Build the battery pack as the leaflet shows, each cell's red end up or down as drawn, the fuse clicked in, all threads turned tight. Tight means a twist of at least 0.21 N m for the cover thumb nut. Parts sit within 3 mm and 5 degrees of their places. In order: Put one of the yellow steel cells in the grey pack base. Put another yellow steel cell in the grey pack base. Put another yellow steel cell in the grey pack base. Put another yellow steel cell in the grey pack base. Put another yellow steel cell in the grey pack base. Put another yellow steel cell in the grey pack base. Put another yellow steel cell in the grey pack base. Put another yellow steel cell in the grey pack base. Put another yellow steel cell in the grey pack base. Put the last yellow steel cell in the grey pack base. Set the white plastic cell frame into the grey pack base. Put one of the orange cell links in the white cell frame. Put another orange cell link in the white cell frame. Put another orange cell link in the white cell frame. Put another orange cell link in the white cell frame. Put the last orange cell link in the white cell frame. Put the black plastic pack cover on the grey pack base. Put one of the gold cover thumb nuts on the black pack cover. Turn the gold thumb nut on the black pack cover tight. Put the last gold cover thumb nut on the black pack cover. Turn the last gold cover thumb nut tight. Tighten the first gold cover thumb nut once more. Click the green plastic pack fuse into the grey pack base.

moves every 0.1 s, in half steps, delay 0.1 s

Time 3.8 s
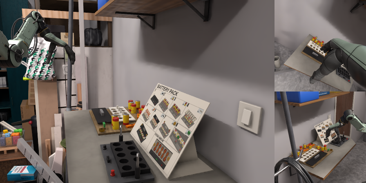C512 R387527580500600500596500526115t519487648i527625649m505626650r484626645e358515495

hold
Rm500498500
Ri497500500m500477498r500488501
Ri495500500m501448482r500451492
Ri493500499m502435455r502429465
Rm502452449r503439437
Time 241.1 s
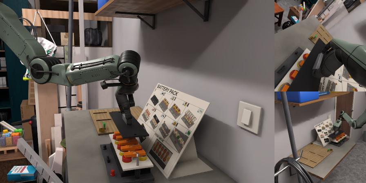C512 R489574467517598505473499596051t520508649i520602650m508554576r486551567e412526466

R513514422
R507534457
R502536483497500500500
R500518497
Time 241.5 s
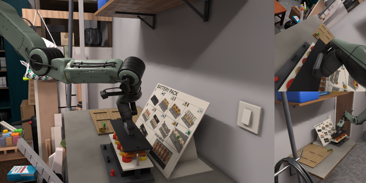C512 R491579453516598506473498596051t520508649i520602650m508554576r486551567e416517456

hold
hold
hold
hold
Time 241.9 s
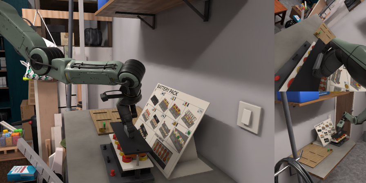C512 R491580452517598505473500596051t520508649i520602650m508554576r486551567e417517456

R498498501
hold
hold
hold
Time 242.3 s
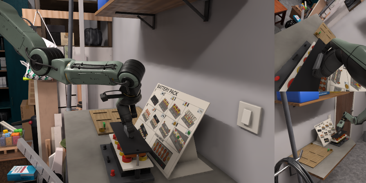C512 R491580453517599505473500596051t520508649i520602650m508554576r486551567e416517456

R501500502
R501504502
R501504502
R498504501
R498504501
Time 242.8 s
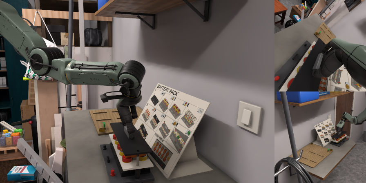C512 R492581453517598505473500596051t520508649i520602650m508554576r486551567e417517456

R498506501
R500508500
R500512500
R500514500
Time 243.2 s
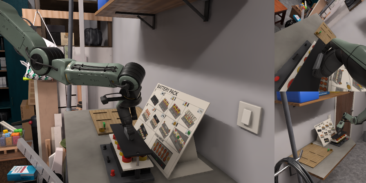C512 R491583453517599505473500596051t520508649i520602650m508554576r486551567e417517456

R499514498
R497508500
hold
hold
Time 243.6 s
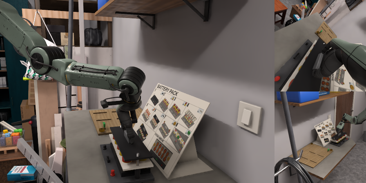C512 R491586453516599505473500596051t520508649i520602650m508554576r486551567e417517456

R500500500t500508500i500492500
Rt500503500i500497500
Rt500499500i500501500
hold
Rt500499500i500501500
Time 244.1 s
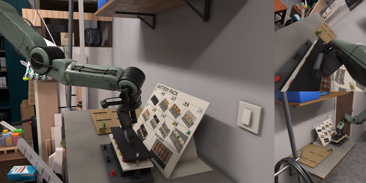C512 R491586453517598505473500596053t520507649i519604650m508554576r486551567e417516456

Rt500499500i500501500
Rt500497500i500503500
Rt500493500i500507500m500499504r500499503
Rt500494500m500499508r500498507
Rt500497500m500498509r500498509
R500496500m500500507r500498508
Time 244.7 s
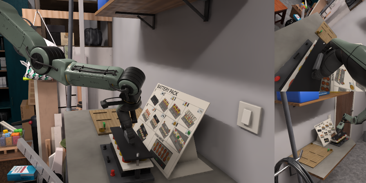C512 R491586453517598505473500596062t520501649i519611650m508552581r486550572e417516456

R500484500m500500506r500499505
R498470501r500500503
R498466501
R500470500
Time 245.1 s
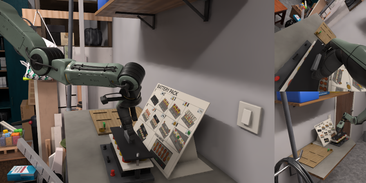C512 R491582453517598505473500596062t519501649i519611650m508552589r486548579e417517456

R500482500
Rm500500501
hold
hold
R496476508498506501500t500501500i500499500
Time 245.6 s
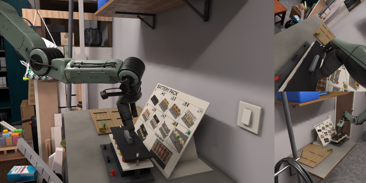C512 R491579453517598505473500596062t519501649i519611650m508552590r486549579e416518456

R492458516498514501500t500504500i500495500
R486470528498524501500t500508500i500492500
R483492536500530503500t500510500i500490500
R481506540502534503500t500511500i500489500
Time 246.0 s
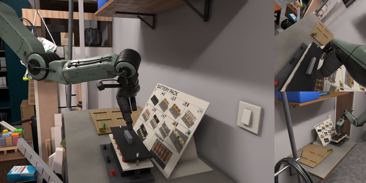C512 R490573456516599502484501599056t520504649i519607650m508552590r486549579e412523459

R479512539502536503500t500510500i500489500
R479514539500534503500t500510500i500489500
R479512539500534503500t500510500i500489500
R479512539501534502500t500509500i500495500
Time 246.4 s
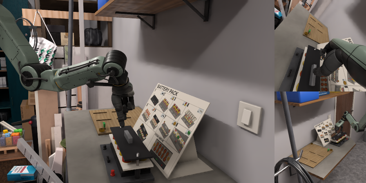C512 R485575464514599498510501600037t520517649i519593650m508552590r486549579e402535466

R481512537501534502500t500503500i500495500
R481512537502534503500t500503500
R481512537502534503500t500499500
R481512537501534502500t500506499i500493499m500500499r500500499
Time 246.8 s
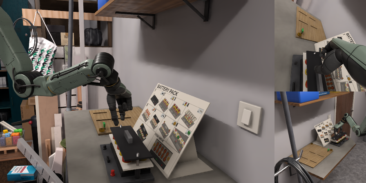C512 R481577473511599495536500593026t520524649i520587650m508552590r486549579e391543472

R481512537501534502500t500501500i500499500m500501500r500500501
R479512539501534502500t500502500i500498500
R479512539503534500500i500502500
R481512537503532500500i500501500
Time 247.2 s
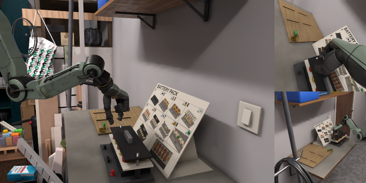C512 R477580481508600494559501581023t519526649i520584650m508553589r486549580e380549479

R481512537501532502500
R481512537501534502500
R481512537503534500500
R481512537503534500500
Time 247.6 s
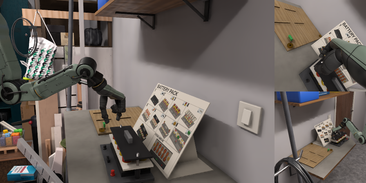C512 R473582489505600494578500563023t519527649i520585650m508553590r486549580e369552484

R481512537501534502500
R481512537503534500500
R481512537503534500500
R480512536503534500500
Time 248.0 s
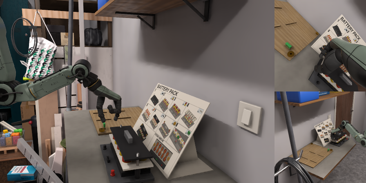C512 R468585497502600495592500540023t519527649i520585650m508553590r486549580e360555488

R481510537503534500500
R479512539503534500500
R481512537503534500500
R480514536503534500500
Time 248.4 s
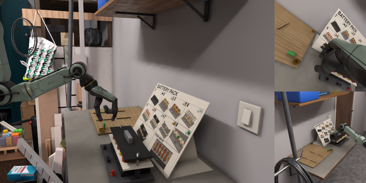C512 R464587506501600496599500514023t519527649i520585650m508553590r486549580e353555490

R481512537503532500500
R481512537503532500500
R480512536503534500500
R480516536503534500500
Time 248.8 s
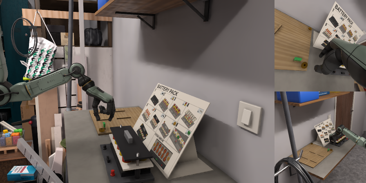C512 R460590514500600498599500488023t520527649i520585650m508553590r486549580e350556491

R481524535503532500500
R487540525502524499500
R494548515500512500500
R496532505501504502500
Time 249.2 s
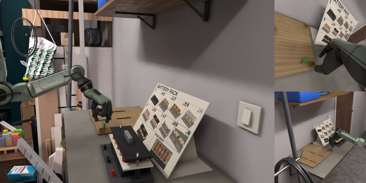C512 R456596521500600500594500466023t520527649i520585650m508553590r486549580e349556491

hold
R500500500
R500500500
hold
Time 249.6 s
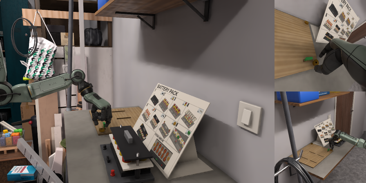C512 R455600522500600500593500464023t519527649i520585650m508553590r486549580e349556491

hold
R500514500
R500526500
R500528500
R500522500
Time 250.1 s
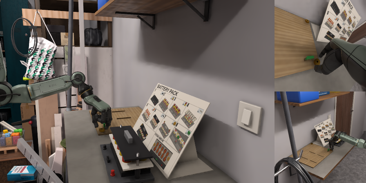C512 R455604522499600500593501464023t519527649i520585650m508553590r486549580e349556491

R500516500
R500510500
R500506500
hold
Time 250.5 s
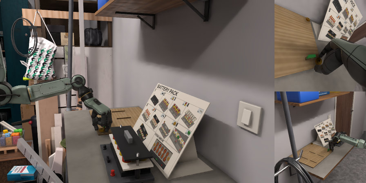C512 R455607522500600500593500464023t519527649i520585650m508553590r486549580e348556491

hold
Rt500502500i500498500
Rt500506500i500495500
hold
Rt500505500i501494500
Rt500501500i500498500
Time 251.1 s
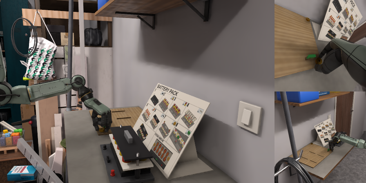C512 R456607522500600500593500464017t520531649i520582650m508553590r486549580e348556491

Rt500507498i501492498m500500498r500500498
Rt501515496i502485496m500499496r500500496
Rt501516496i502483496
R500494500t501516496i503482495m500500496r500500496
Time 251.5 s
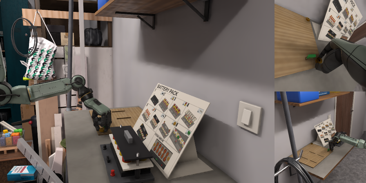C512 R455607522500600500593500464011t520535648i520578650m508553587r486549577e348556491

R500470500m500500496r500500497
R500440497t501515496i503485495m500500496r500500497
R505420486t501513497i502487497m500500496r500501497
R507416469500502500500t500511497i501489497m500500496r500501497
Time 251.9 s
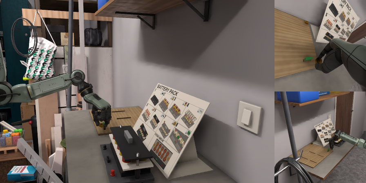C512 R455598521500600500593500464011t520535648i521577650m508552582r486549574e349556491

R511428446i501490498m500500496r500501497
R516444422t500509498i501491498m500500497r500501497
R519464404t500508498i501492498m500501497r500501497
R523480396t500506499i501492498
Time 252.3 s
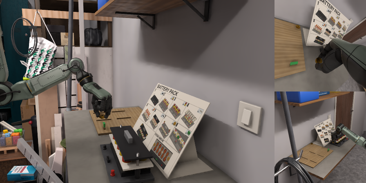C512 R458584507500600501593500463011t520535648i521578650m508553578r486550570e351556491

R526488394497502500500t500505499i501493498r500501498
R528490392i501494498r500501500
R529490394499502498500t500505499i500495499m500500501r500500501
R533490396t501506499
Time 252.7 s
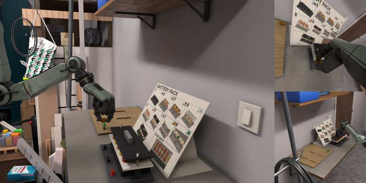C512 R464581484500600501593500463013t520534649i521578650m508554576r486552568e354555489

R539488397497502500500t501508498i501492498
R543490399497502500500r500500499
R547490400m500500499
R549490404499502498500t500507499
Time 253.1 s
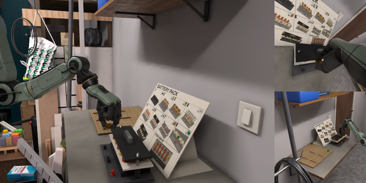C512 R473579461500600501593500462012t520535648i520578650m508553577r486551568e363554485

R555488407t500508498i501491498
R560488408499502498500t500509498
R564490410m500501500
R567490413499502498500t500508498i501492498
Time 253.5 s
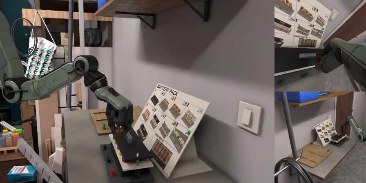C512 R485577440500600501592501461012t520535649i520578650m508553576r486551568e378549477

R565492414497504500500
R560500421t500507498i501493498
R542522447
R520540474i501493499
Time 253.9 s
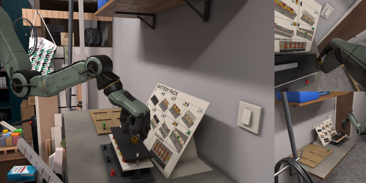C512 R499577422499600500592501460012t520535648i520578650m508554576r486551568e393540466

R506532495t499508498i501491498
Rt500510498i502489498
R500502503t500509498i502490497
Rt500508499i501491498r500501500
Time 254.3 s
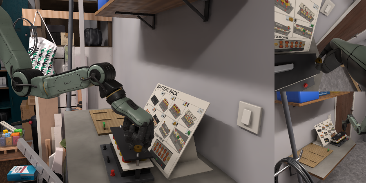C512 R500582420500600500592500460012t520535648i521578650m508554576r486551568e395539464

Rt500507499i501492498
Rt500507499i500493499
R500498503t500506499i501494499m500499501r500499501
Rt500504499i501495499m500499502r500499502
